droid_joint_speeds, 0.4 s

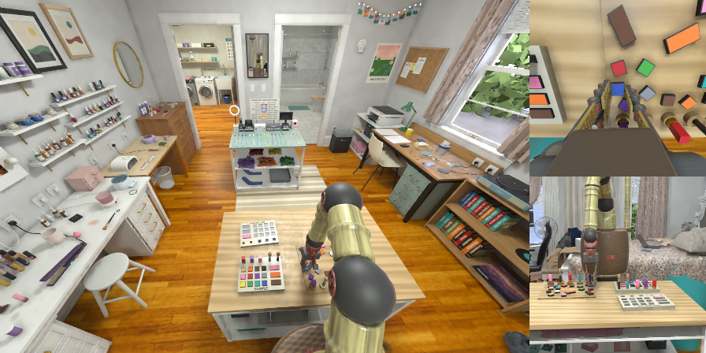R joints 24 34 41 92 0 13 -15, 475 -195 44, -1 0 -100, -16 -99 0, 27. Torso joints 387. Base. Camera 64 166 1092, 76 -20 -61, -25 -97 0

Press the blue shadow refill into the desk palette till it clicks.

[-0.28, 0.08, -0.15, -0.19, 0.00, 0.26, 0.27, 0.86, 0.000, 0.000, 0.000, 0.000]
